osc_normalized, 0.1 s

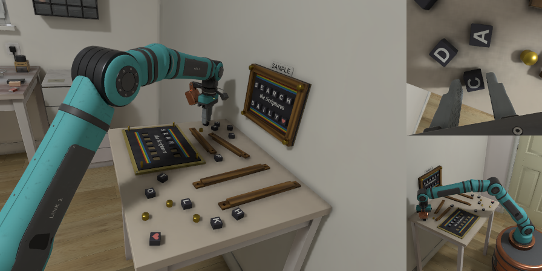R 657 714 808, 0 0 -100, -65 -76 0, 32. Camera 390 -291 1246, 22 87 -45, 97 -20 9

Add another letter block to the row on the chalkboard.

[0.000, 0.000, -0.004, 0.000, 0.000, 0.000, 0.42]
